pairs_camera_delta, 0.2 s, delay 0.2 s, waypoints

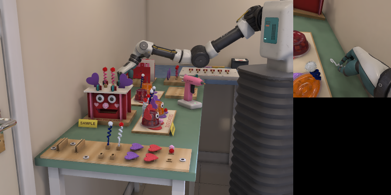R -110 -55 1677, 2 98 18, -88 10 -46, 0, tips 15 36 125, 16 57 125, 6 44 69, -10 40 61, -21 40 55. Base. Camera 434, 0 -96 -27

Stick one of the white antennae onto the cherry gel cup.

position x=-17 y=-20 z=-39 rotation rx=+24.9 ry=-40.0 rz=+17.2 thumb thumb_x=+1 thumb_y=+8 thumb_z=-2 index index_x=+1 index_y=-6 index_z=-2 middle middle_x=+0 middle_y=+0 middle_z=-3 ring ring_x=+0 ring_y=+1 ring_z=-2 little little_x=+0 little_y=+0 little_z=-2 | base forward=-1 left=+0 turn_left=+0.0
